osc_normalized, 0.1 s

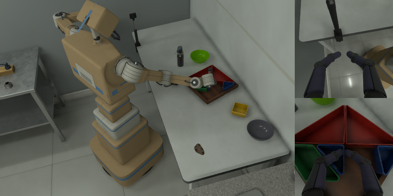R 525 -432 40, 57 35 -74, 53 -85 1, 1, tips 0 -9 145, 0 8 146. L 405 396 119, 48 -38 -79, -62 -79 0, 14, tips 0 15 147, 0 -15 147. Base. Camera -535 -1168 1290, 40 56 -73, 73 -67 -11

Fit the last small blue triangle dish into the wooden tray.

[0.000, 0.000, 0.000, 0.000, 0.000, 0.000, 0.88, 0.000, 0.000, 0.000, 0.000, 0.000, 0.000, 0.000, 0.000, 0.000, 0.000, 0.000, 0.000, 0.78, 0.000, 0.000, 0.000, 0.000, 0.000, 0.000, 0.000, 0.000, 0.000]
